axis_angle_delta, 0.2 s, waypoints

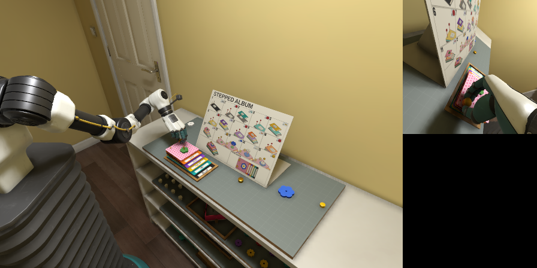R 477 -411 885, 0 0 -100, -67 -74 0, 15, tips 15 30 124, 24 61 126, 6 61 125, -11 43 56, -22 42 51. Base. Camera -468 -675 1558, 82 14 -56, 11 -99 -8

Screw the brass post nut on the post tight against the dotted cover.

position: 0.0 0.1 0.1; rotation: 0.00 0.00 1.00 25.5; gripper: 2.3; thumb: -0.1 -0.5 0.0; index: 0.0 0.4 0.0; middle: 0.0 0.5 0.0; ring: 0.0 0.0 0.0; little: 0.0 0.0 0.0
base: 0.0 0.0 0.0
